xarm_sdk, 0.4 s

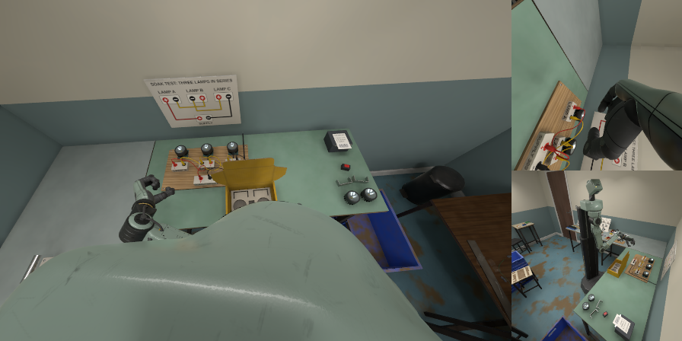R 274 487 192, 81 -7 -58, 9 100 1, 24, tips 23 26 128, 22 86 130, 8 53 89, -13 48 80. Base. Camera 94 21 850, 48 15 -86, 31 -95 0
arm.set_servo_cartesian([274.3, 486.6, 192.4, 178.8, 54.3, 173.7])
arm.set_gripper_position(174)
arm.move_thumb(22.6, 26.5, 128.4)
arm.move_index(22.3, 85.6, 130.1)
arm.move_middle(8.1, 52.7, 89.1)
arm.move_ring(-13.4, 48.3, 79.6)
base.move(0.0, 0.0, 0.0)

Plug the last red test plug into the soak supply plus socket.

arm.set_servo_cartesian([263.8, 491.5, 199.5, 180.1, 52.1, 175.0])
arm.set_gripper_position(175)
arm.move_thumb(22.7, 25.9, 128.6)
arm.move_index(21.8, 86.0, 130.2)
arm.move_middle(8.1, 52.7, 88.4)
arm.move_ring(-13.4, 48.3, 79.8)
